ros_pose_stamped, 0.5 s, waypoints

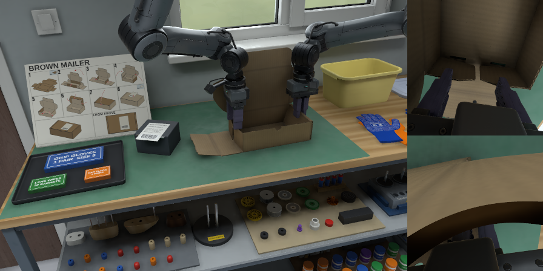R 330 -114 870, 0 0 -100, 9 -100 0, 13. L 315 125 879, 0 1 -100, -100 -6 0, 65. Base. Camera -637 348 1376, 87 -10 -49, -15 -99 -6
right_pose: {position: {x: 0.3301, y: -0.1139, z: 0.8696}, orientation: {x: 0.999, y: 0.043, z: 0.000, w: 0.001}}
right_gripper: {position: 0.0134}
left_pose: {position: {x: 0.3149, y: 0.1246, z: 0.8790}, orientation: {x: -0.729, y: 0.684, z: 0.003, w: 0.003}}
left_gripper: {position: 0.0653}
base: {forward: 0.0000, left: 0.0000, turn_left: 0.000}

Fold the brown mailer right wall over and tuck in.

right_pose: {position: {x: 0.3300, y: -0.1154, z: 0.8699}, orientation: {x: 0.999, y: 0.043, z: 0.000, w: -0.005}}
right_gripper: {position: 0.0440}
left_pose: {position: {x: 0.3130, y: 0.1265, z: 0.8714}, orientation: {x: -0.729, y: 0.684, z: 0.010, w: -0.002}}
left_gripper: {position: 0.0661}
base: {forward: 0.0001, left: 0.0000, turn_left: 0.000}
